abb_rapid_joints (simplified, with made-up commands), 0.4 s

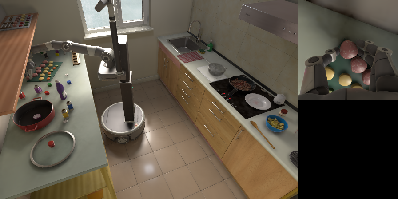R joints 7 72 20 31 -28 73 35, 911 40 46, 29 20 -94, 57 -82 0, 51, tips 0 -38 175, 30 31 177, 0 37 178, -30 106 170. Torso joints 800. Base. Camera -294 1589 1122, -3 -73 -68, -100 4 0
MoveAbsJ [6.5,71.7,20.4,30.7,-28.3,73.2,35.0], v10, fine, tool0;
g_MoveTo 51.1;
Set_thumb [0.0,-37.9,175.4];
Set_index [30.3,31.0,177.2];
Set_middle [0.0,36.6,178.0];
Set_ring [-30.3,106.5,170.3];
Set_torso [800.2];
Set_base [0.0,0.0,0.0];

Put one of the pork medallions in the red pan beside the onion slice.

MoveAbsJ [10.8,62.1,24.3,48.2,-26.8,61.2,41.5], v200, fine, tool0;
g_MoveTo 36.1;
Set_thumb [0.0,-34.0,174.6];
Set_index [30.3,30.9,176.7];
Set_middle [0.0,30.7,177.0];
Set_ring [-30.3,100.5,173.3];
Set_torso [802.6];
Set_base [0.1,0.0,0.0];
